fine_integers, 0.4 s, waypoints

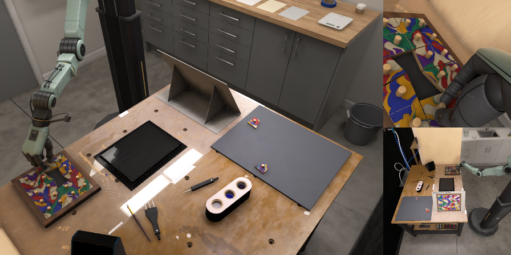R 771 359 40, 2 1 -100, 97 24 2, 1, tips 20 39 148, 22 68 150, 8 52 86, -13 49 77. Base. Camera 1145 1293 1027, -61 -38 -69, -53 85 0
77063,35915,4039,19296,24693,270,148,1961,3948,14849,2166,6778,15026,787,5234,8631,-1310,4867,7663,0,0,0

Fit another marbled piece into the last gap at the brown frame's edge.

77093,35902,4634,19297,24693,275,1488,1940,2996,14858,2015,7928,15014,787,5232,8779,-1310,4867,7813,0,0,-1
